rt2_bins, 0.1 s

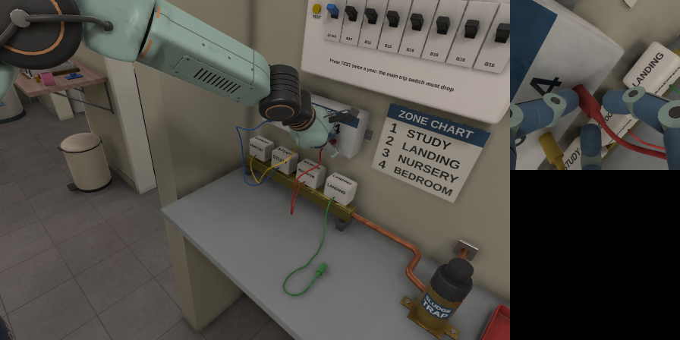R 729 -307 235, 73 -12 -67, -67 1 -74, 25, tips 0 -24 147, 17 6 144, -18 6 145. Camera 118 -540 584, 67 48 -56, 60 -80 3

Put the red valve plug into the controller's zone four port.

0 118 128 132 129 131 127 196 128 129 129 127 128 128 128 128 128
